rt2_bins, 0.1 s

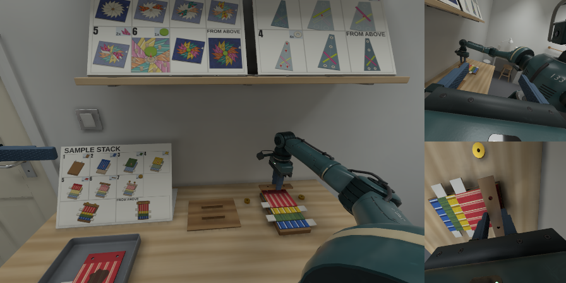R 433 -609 83, -1 1 -100, 88 -48 -1, 27. L 397 61 414, -39 -92 -7, -92 39 3, 110. Base. Camera 106 -52 535, 76 -51 -39, -56 -83 0

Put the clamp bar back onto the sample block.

0 128 128 128 128 128 128 211 128 128 128 128 128 128 0 128 128 128
